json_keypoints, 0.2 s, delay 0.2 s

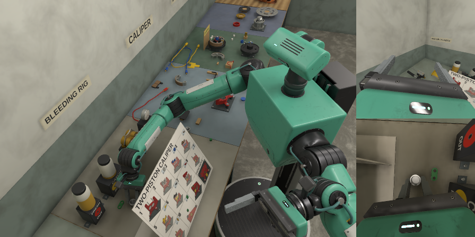R 710 31 34, 14 35 -93, 92 -38 0, 29. L 444 438 499, 99 9 -7, 7 -97 -22, 110. Base. Camera 608 655 1099, -14 -69 -71, -97 25 -6
{"right": {"points": [692.5, -10.3, 144.8, 686.9, 40.7, 33.6, 732.1, 21.9, 33.4]}, "left": {"points": [324.8, 427.9, 507.4, 448.5, 374.9, 484.7, 439.6, 501.5, 512.9]}, "base": [0.0, 0.0, 0.000]}

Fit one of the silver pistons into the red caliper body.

{"right": {"points": [685.8, -25.4, 219.7, 693.0, 20.4, 108.5, 712.7, 12.3, 108.5]}, "left": {"points": [324.7, 428.0, 507.4, 448.4, 375.0, 484.8, 439.5, 501.6, 513.1]}, "base": [-0.2, 0.1, 0.000]}
